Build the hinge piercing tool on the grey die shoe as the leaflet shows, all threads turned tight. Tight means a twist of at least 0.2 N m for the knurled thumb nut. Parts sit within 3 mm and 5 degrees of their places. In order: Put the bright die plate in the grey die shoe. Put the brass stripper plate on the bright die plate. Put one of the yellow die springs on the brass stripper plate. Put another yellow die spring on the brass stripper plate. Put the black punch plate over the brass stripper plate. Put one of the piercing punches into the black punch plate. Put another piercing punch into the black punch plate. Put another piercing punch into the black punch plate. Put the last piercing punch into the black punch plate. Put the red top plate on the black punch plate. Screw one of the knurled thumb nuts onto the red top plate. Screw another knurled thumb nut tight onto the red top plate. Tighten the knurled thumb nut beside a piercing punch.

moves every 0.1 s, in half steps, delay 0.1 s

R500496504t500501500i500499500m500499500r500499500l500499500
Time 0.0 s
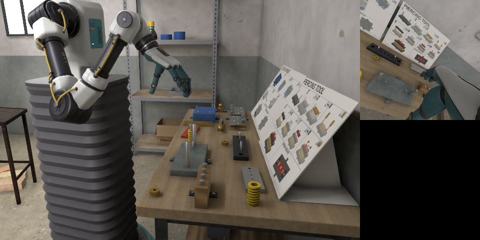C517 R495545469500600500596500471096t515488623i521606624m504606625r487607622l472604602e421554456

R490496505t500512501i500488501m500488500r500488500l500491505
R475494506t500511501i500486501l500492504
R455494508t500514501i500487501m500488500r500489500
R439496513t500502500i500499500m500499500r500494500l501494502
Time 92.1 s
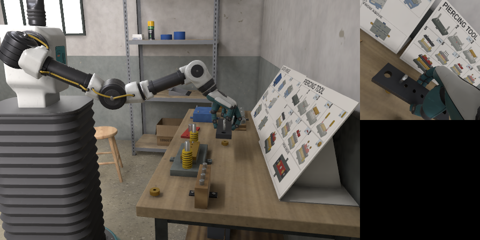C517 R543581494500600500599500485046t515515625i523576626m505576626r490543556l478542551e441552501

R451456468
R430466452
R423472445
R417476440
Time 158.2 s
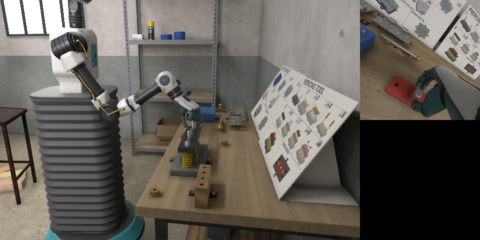C517 R514596544500600500596500471029t515525624i524569625m506568625r490540566l479539560e421585565

Ri500496500m500495500
Rt500504500i500496500m500495500
Rt500504500i500496500m500495500
Rt500504500i500496500m500495500
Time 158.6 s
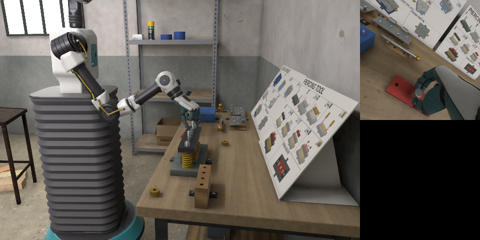C517 R514596544500600500596500471021t515529624i524565625m506563625r490540566l479539560e421585565

Rt500499500i500496500m500499500
Ri500498500
Rt500509498i499497499m500495498r500500499l500500499
Rt501518495i499493497m499491496r500500497l501500497
hold
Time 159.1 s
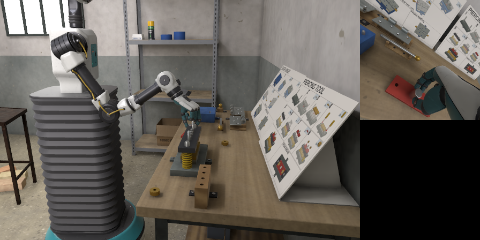C517 R514596544501600500596499471017t515530624i524562625m506561625r490540566l479539559e421585565

Ri499493498r500500497l501501497
R500488502i498492498r500500497l501500498
R500472502l500500498
R500448502t501516495i498491497m500492497r500500497l500500498
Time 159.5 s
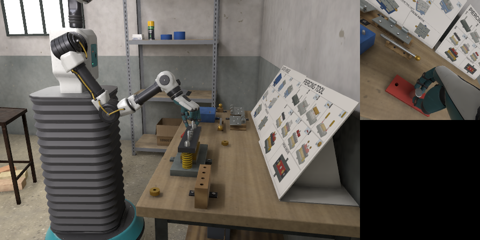C517 R514596544500600500596500471014t515532624i524562625m505559625r491540562l479540556e422585565

R498422502t502518494i498489496l500500498
R496402504t502513495i499494498m500494498r499500497l500501498
R498394502t501508497i500497499r499501498l500501498
R500396502t499492504i501503502m501501503r499500507l500499506
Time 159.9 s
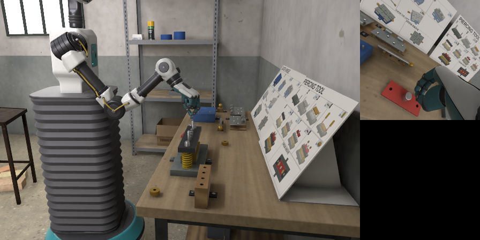C517 R513580544501600500596499471000t516545620i522555623m505552622r490540559l479540553e428581565

R498434502t499493504i501502502m501500503r500500508
Rt499496503i501500502m501499502
Rt500502501i500497500
R498496502t500500501i500499500m500503500
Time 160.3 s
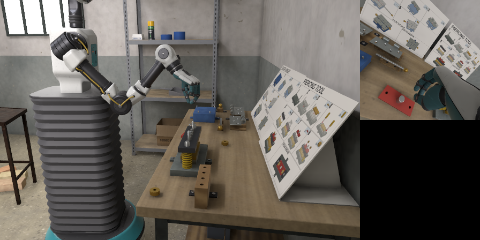C517 R514569544501600500596499471000t515539624i524556625m507551625r490540566l479539559e435575565

R498504502t500484500i500514500m500517500
R498516502t500481500i500516500
R498534504i500514500m500516500
R498548504
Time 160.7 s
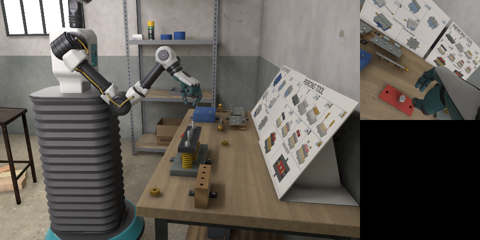C517 R513572544500600500596500471027t515526625i524568625m507566625r490540566l479539559e434576565

R498556504
R500556504500502500500
R500546504
R498534504
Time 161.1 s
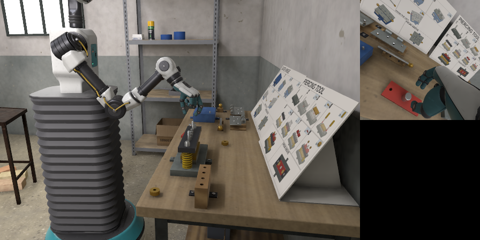C517 R514582544500600500596500470036t515521624i524572625m507572625r490540566l479539559e429581565

R498516502
hold
hold
R500508502
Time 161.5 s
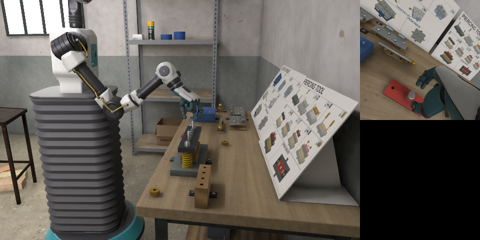C517 R514587544500600500595500470036t515521624i524572625m507572625r490540566l479539559e426582566

R500522502
R500534502
R500532500
R498528502
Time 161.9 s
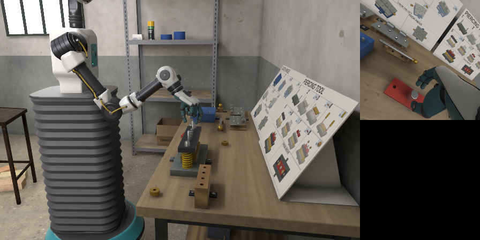C517 R514592544500600500595500470036t515521624i524572625m507572625r490540566l479539559e424584565

R498520502
R498510502
R498502502
hold
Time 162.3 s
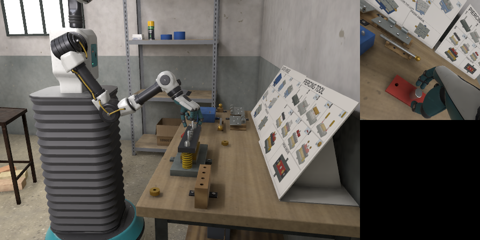C517 R514596544500600500595500470036t515521624i524572625m507572625r490540566l479539559e422585565

hold
Rt500506500i500495500m500495500
hold
Rm500495500
Rt500505500i500495500m500495500
Rm500495500
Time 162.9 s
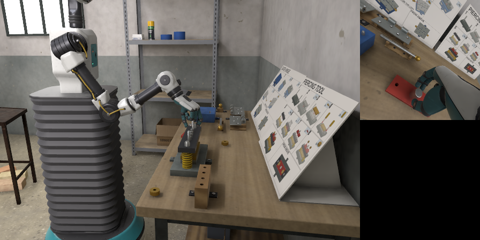C517 R514596544500600500595500470026t515527624i524567625m507568625r490540566l479539559e422585565

Rt500504500i500495500m500495500
Rt500504500i500495500m500495500
Rt500499500i500495500m500495500
Rt500501500i500499500m500499500
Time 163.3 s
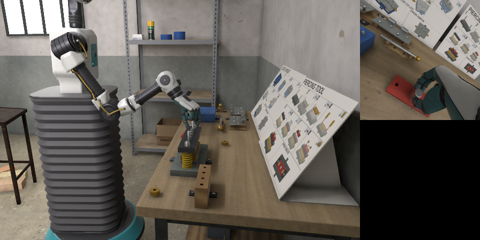C517 R514596544500600500595500470018t515530625i524563626m507562626r490540566l479539559e422585565

Rt501510497i499496498m499496498r500500499l500500499
Rt502520494i498492497m499493496r500500497l501500498
Rt502525491i498489496m499490495l501500497
R500490502t502523492r500500497
R500476502i498488496r500500497l501500497
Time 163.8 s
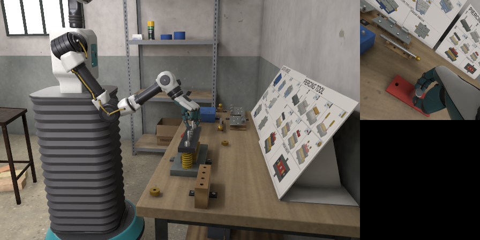C517 R514597544500600500595500470014t515532624i524562625m506560625r490540564l479539557e422585565

R500456502r500500497
R498432502r500500497l500500498
R498410502r500500497l500500498
R498398502
